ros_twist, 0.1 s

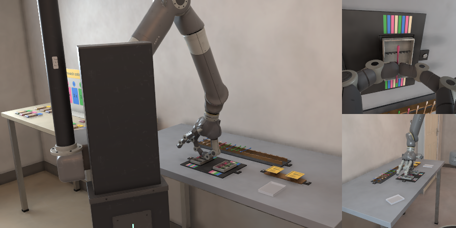R 250 -371 33, 26 14 -95, 84 45 30, 0, tips 0 -12 157, 30 105 171, 0 8 160, -30 111 168. Base. Camera -1118 135 580, 93 -26 -24, -28 -96 -5

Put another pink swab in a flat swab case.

twist: {linear: {x: 0.000, y: 0.000, z: 0.000}, angular: {x: 0.00, y: 0.00, z: 0.00}}
gripper: {position: 0.012}
thumb: {thumb_x: 0.000, thumb_y: -0.026, thumb_z: 0.000}
index: {index_x: 0.000, index_y: 0.064, index_z: -0.039}
middle: {middle_x: 0.000, middle_y: 0.030, middle_z: 0.000}
ring: {ring_x: 0.000, ring_y: 0.043, ring_z: -0.033}
cmd_vel: {linear: {x: 0.000, y: 0.000}, angular: {z: 0.00}}
